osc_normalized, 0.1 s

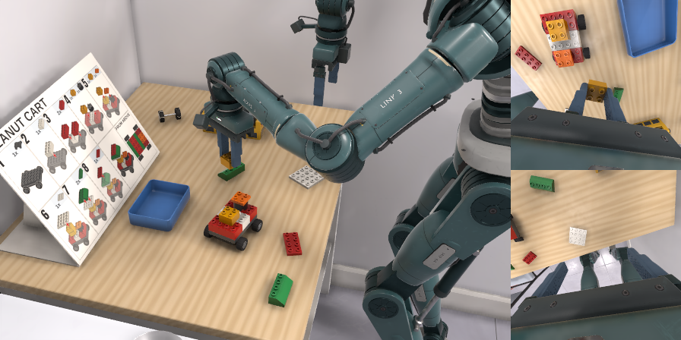R 352 14 214, 0 0 -100, 0 -100 0, 110. L 497 240 129, -1 -1 -100, 89 -46 -1, 30. Base. Camera 72 1167 840, 30 -75 -59, -93 -37 1

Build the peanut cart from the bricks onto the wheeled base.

[0.000, 0.000, 0.000, 0.000, 0.000, 0.000, -1.00, 0.000, 0.000, 0.000, 0.000, 0.000, 0.000, 0.66, 0.019, -0.032, 0.050]
